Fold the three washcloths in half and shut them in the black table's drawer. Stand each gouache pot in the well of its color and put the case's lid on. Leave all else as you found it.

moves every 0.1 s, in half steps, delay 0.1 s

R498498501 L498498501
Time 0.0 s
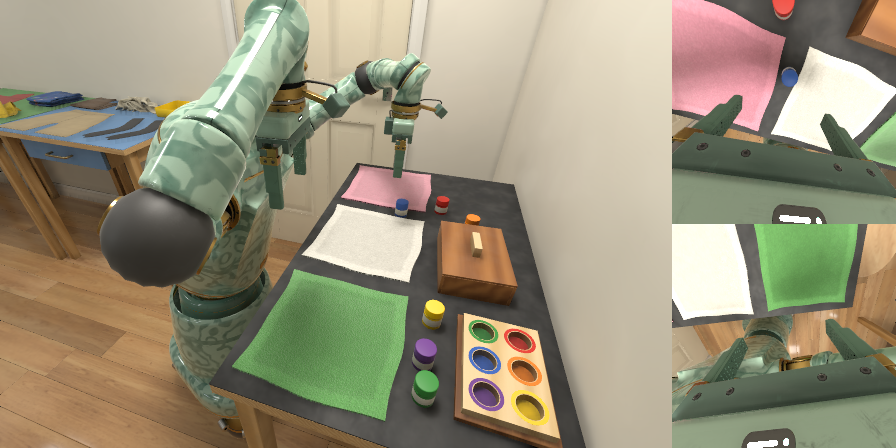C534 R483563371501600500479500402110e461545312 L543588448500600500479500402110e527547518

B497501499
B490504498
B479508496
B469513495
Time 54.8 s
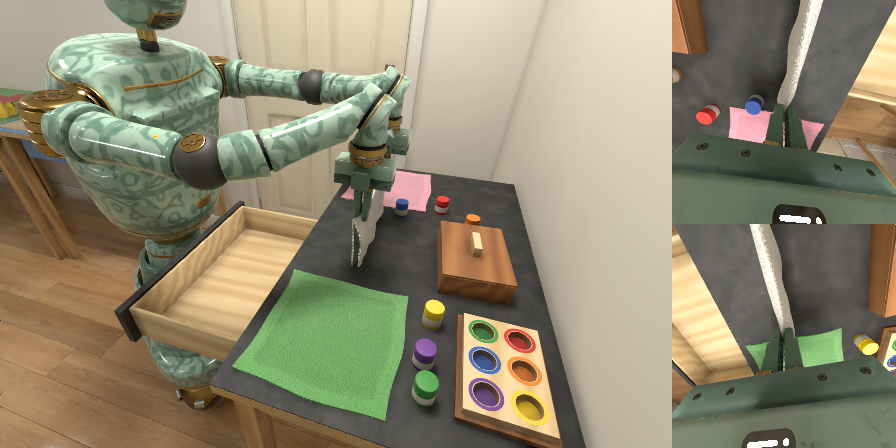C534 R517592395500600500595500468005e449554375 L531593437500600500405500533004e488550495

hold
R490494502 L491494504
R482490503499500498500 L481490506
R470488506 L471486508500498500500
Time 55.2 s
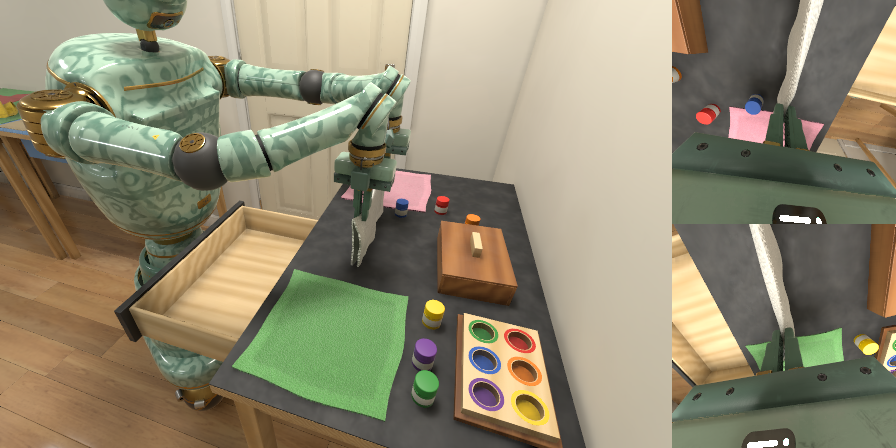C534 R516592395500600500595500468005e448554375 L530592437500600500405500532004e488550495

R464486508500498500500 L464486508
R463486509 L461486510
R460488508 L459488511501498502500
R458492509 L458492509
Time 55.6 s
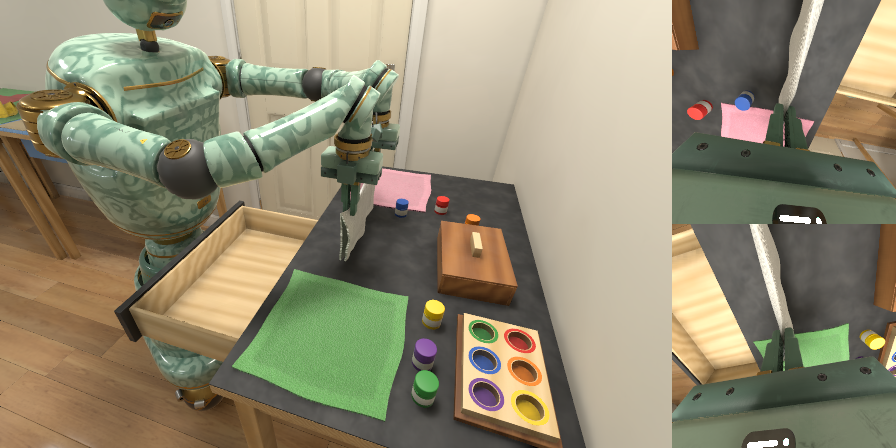C534 R510589397501600500595499468005e445554368 L524590439501600500405501532004e490549502

R458494509500498500500 L457496507
R457498507 L456498508
R455498506 L455498506
R455498506 L455498506
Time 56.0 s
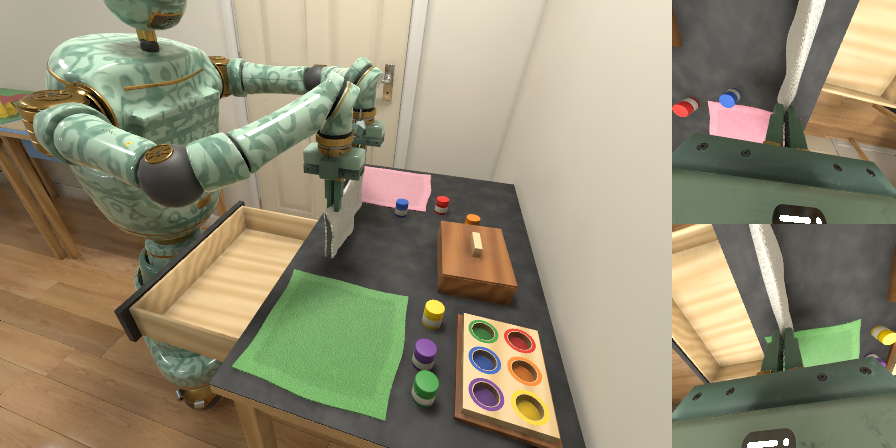C534 R501588398501600500595499469005e441554361 L515589441500600500405500531004e491548508

R452498505 L452498505
R451498503 L453498502
R453498502 L452498500498500501500
R455500501 L456498499
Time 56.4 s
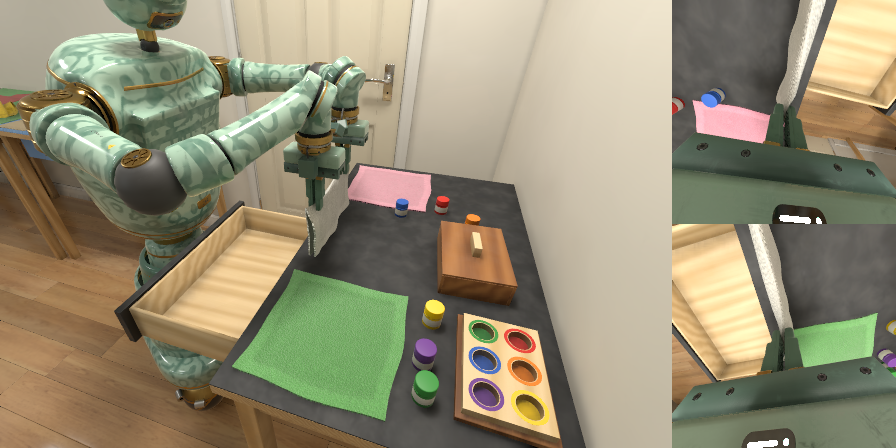C534 R490588399501600500595499469005e436553353 L504589442500600500405500531004e491547512

R457500501e483502479 L459500500
R460500497e483504481 L460500497
R464500496 L462502496
R466504492 L465504493
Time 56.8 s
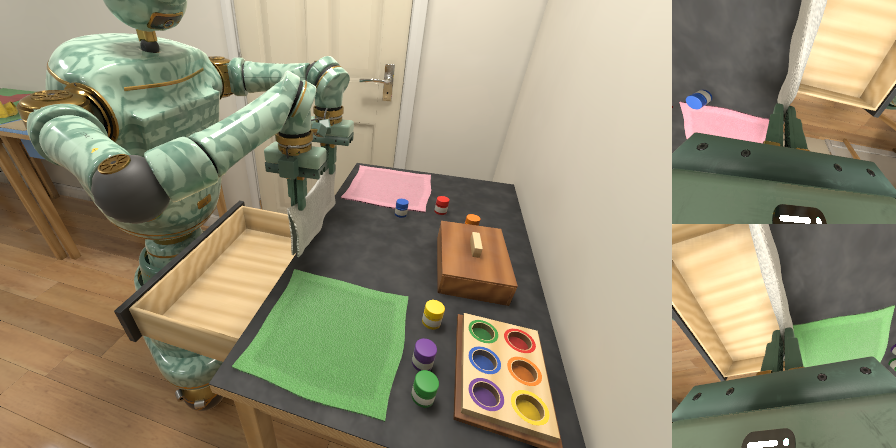C534 R483589399501600500595499469004e432553349 L497589441500600500405500531004e492546513

R466508490 L468508490
R468518485 L467516483
R468524481 L468524481
R472530479 L472532479
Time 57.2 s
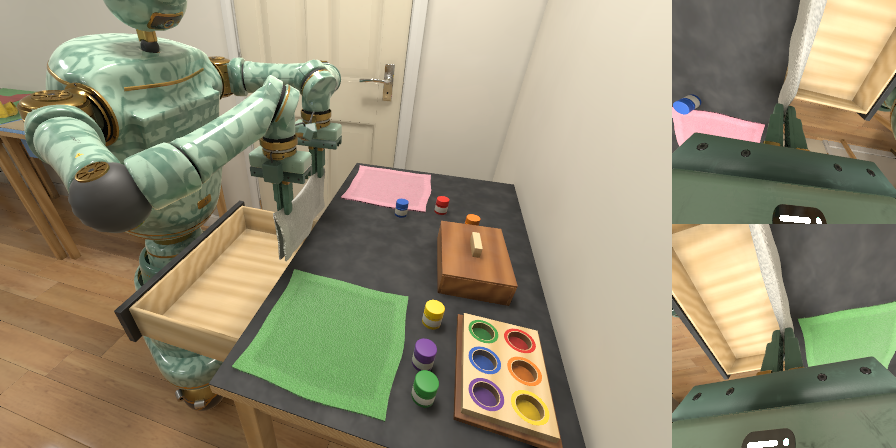C534 R476591397501600500595499469004e428554345 L490591439500600500405500531004e491547511

R474534480 L474536480
R481536486 L483536485
R488536492 L489536489
R493536494 L494536496
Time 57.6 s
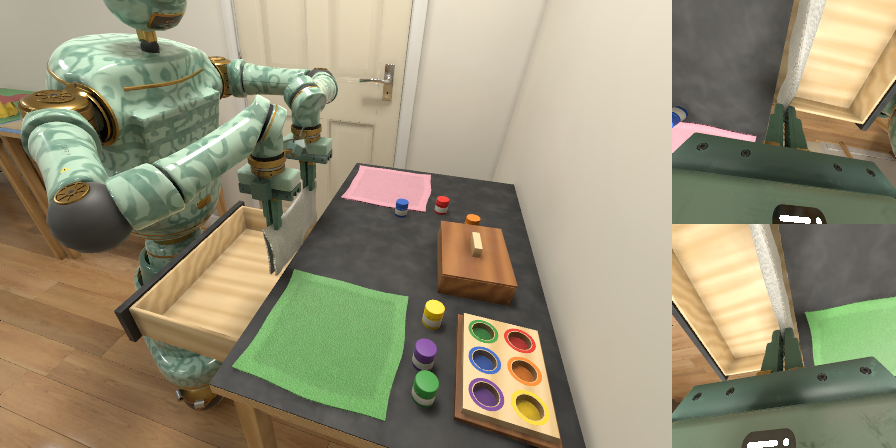C534 R471599393501600500595499469004e421561341 L484600435499600500405499531004e491552507

R497538497e491534504 L497536499
R497538499e492536506 L497538499
R497540499 L497540499
R497538499 L497540499
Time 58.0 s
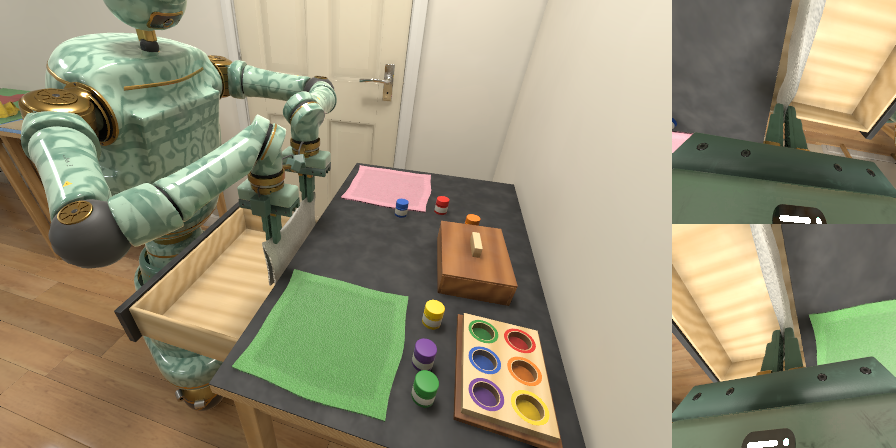C534 R470606392501600500595499469004e420566341 L484606434499600500405499531004e490557506

R497534499 L498534501
R498526501 L498526501
R498520501 L498520501
hold
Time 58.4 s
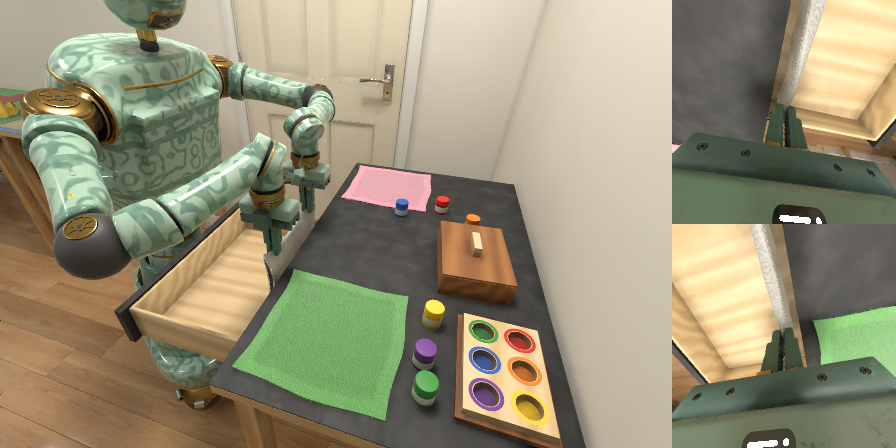C534 R470614392501600500595499469004e418572342 L484615434499600500405499531004e489563506

hold
R500498500
hold
hold
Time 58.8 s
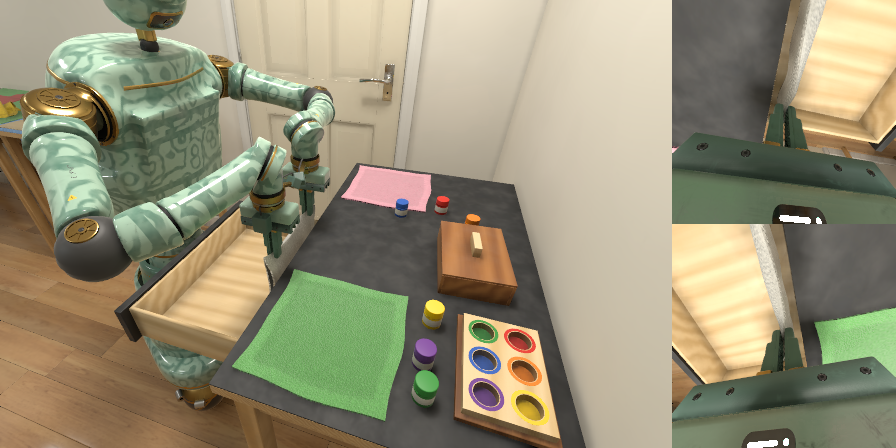C534 R470615392501600500595499469004e418572342 L484615434499600500405500531004e489563506

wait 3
R498504501 L498506501
R498510501 L498512501
R496514502499500503500 L496516502
R493516503 L494518502499500498500e496520502
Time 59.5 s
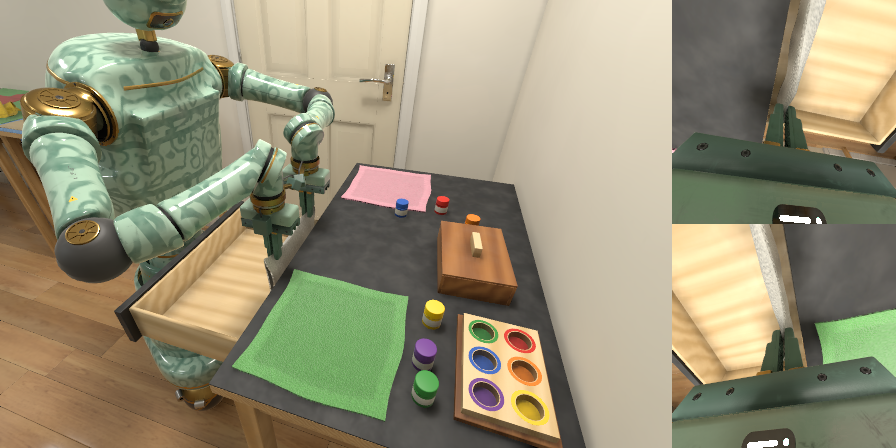C534 R470617392501600500595499469004e418573342 L484617434499600500405499531004e489564507

R491518504 L494518502
R491516504 L493518503499500498500
R488514503499500498500 L488514503500500496500
R484514504500500496500 L484514504
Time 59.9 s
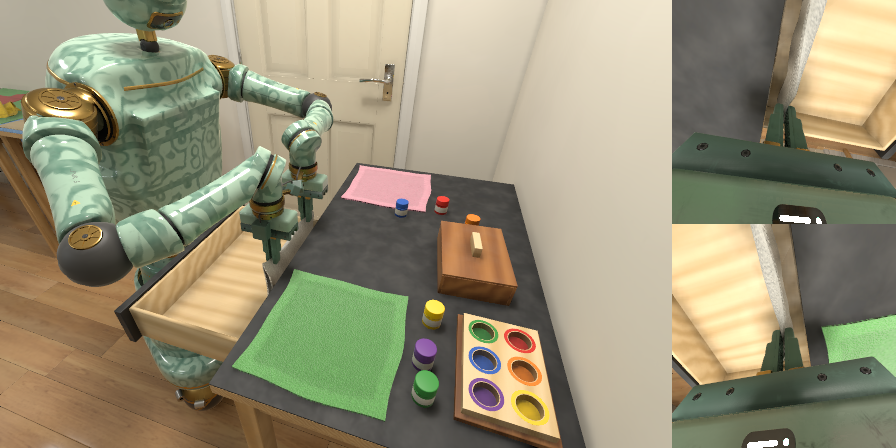C534 R468621393500600499595500469004e416576342 L482622435501600500405501531004e488568507

R481512506 L483512505498498496500
R481510506498498496500 L482512508498498496500
R482510508498498496500 L480512508498500496500
R482512508498500496500 L479512507498500496500
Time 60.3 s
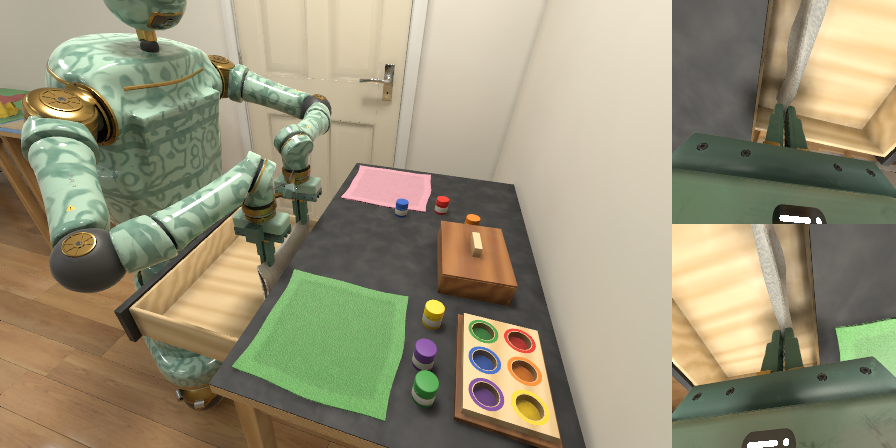C534 R465623394503600499595496470004e413578341 L478624436504600499405504530004e488570508

R481514506498500496500 L481512506498500494500
R483512505498500494500 L483512505
R483512505 L484512504498500496500
R483512505498500496500 L484514504498500494500
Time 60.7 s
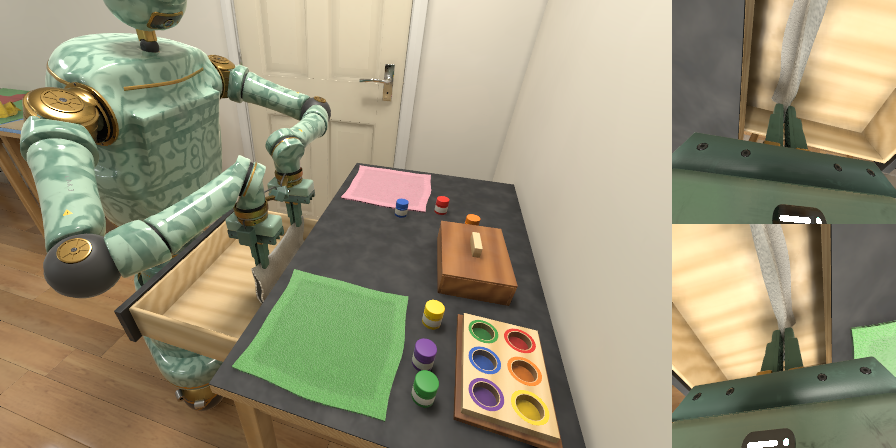C534 R461626395506600498595493469004e411580341 L475627437507600498405507530004e487572509

R484512504498500494500 L484514504498500494500
R483512507498500494500 L483512507500500494500
R483514507500500494500 L483512507500500494500
R484514504500500494500e481518501 L484514504498500494500
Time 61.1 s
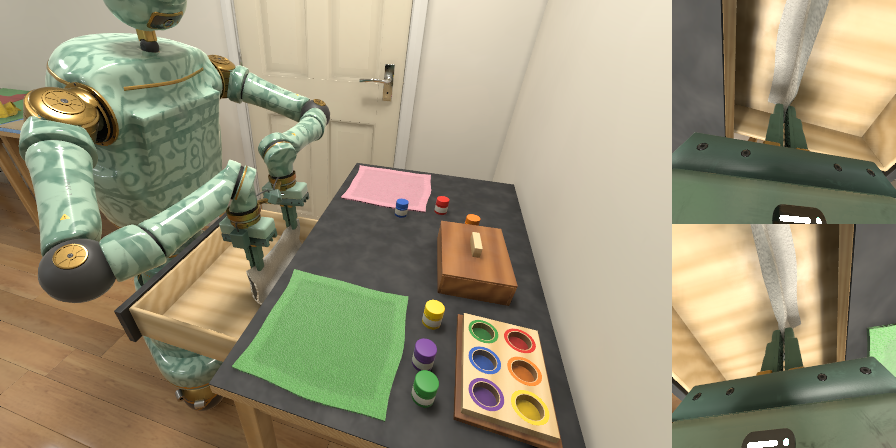C534 R458629396510599497595490469004e408582341 L472630438511599497405511530004e487573509

R484514504498500494500e484518502 L484514504498500494500
R484512504498500494500 L484514504498500494500
R483512505498500494500 L484512504498500494500
R483512505498500494500 L483512505498500494500
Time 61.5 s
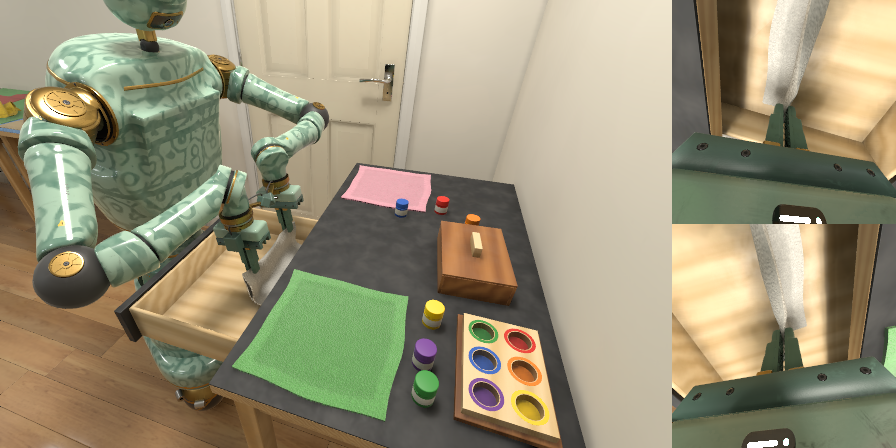C534 R455632397513599496594486469004e405585341 L469633439514599495406515530004e486575509

R485514506498500494500 L485514506
R485514506 L485514506498500496500
R485514506498500496500 L484514504500500494500
R483512505498500494500 L484514504500500494500
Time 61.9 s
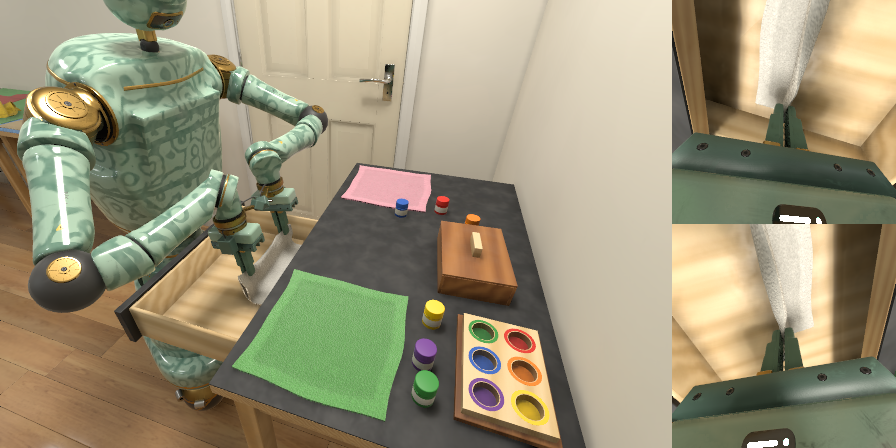C534 R452635398516599494594483470004e403587341 L466636440517598494406518530004e485578510

R483512505500500494500 L484514504498500494500
R484514504500500494500 L485514506498500494500
R484514504498500494500 L483514507498500494500
R485514506498500494500 L484512504498500494500
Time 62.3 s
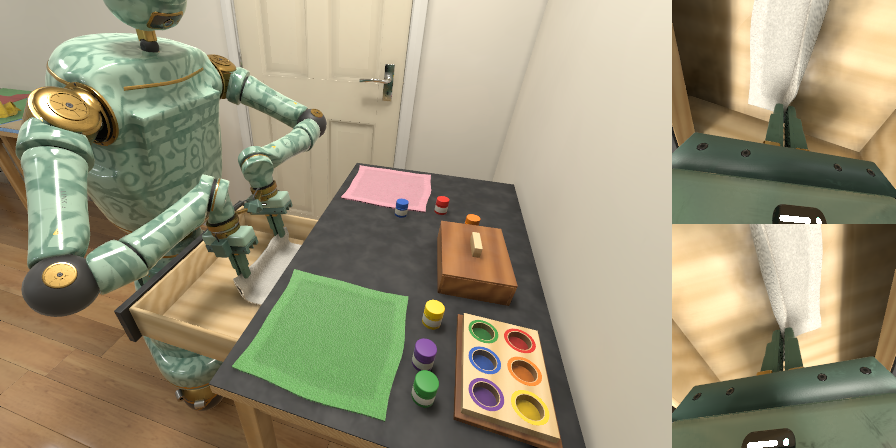C534 R448639399521598493593478470004e398590341 L462640441521597493407522530004e484581509

R485514506498500494500 L484514504498500494500
R484514504498500494500 L484514504498500494500e491520499
R484514504498500494500 L484514504498500494500
R485514506498500494500 L485514506500500494500
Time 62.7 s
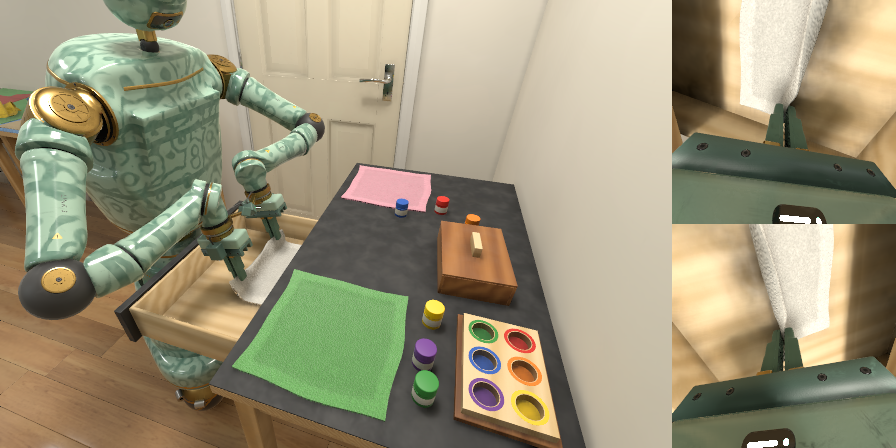C534 R445642400524597492592474470004e395592342 L459643442525597492408526529004e482584509

R485514506498500494500 L485514506500500494500
R484512504500498494500 L486514504
R484512504 L486514504498500496500
R489512505498500496500 L488512503498500494500
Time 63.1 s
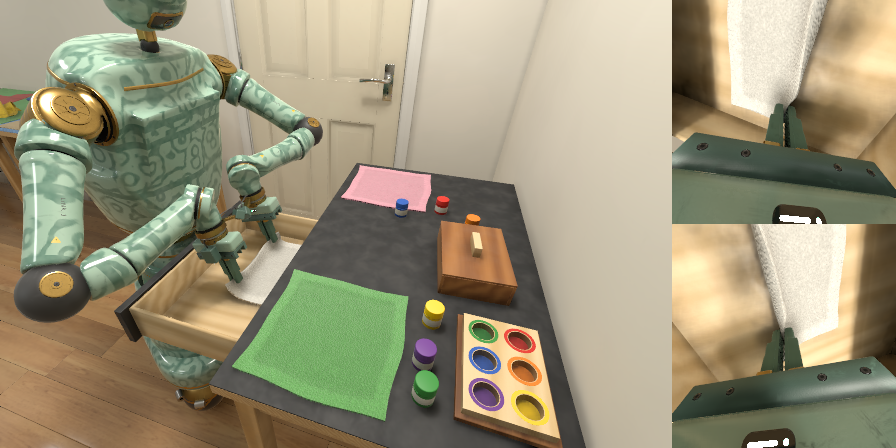C534 R442645401528596491591471471004e392594342 L456646443528596491409529529004e481587508

R493510503 L491508504
R494506500498500496500 L493506503
R496502500
hold
